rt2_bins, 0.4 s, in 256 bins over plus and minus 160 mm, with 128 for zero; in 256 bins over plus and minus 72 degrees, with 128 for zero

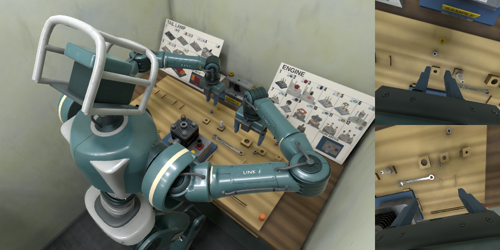R 419 -232 187, 1 0 -100, 1 -100 0, 92. L 538 35 125, -1 0 -100, -1 -100 0, 32. Base. Camera -129 -464 947, 45 46 -77, 66 -75 -7

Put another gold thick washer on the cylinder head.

0 128 128 128 128 128 128 41 169 127 92 128 128 128 181 128 128 128
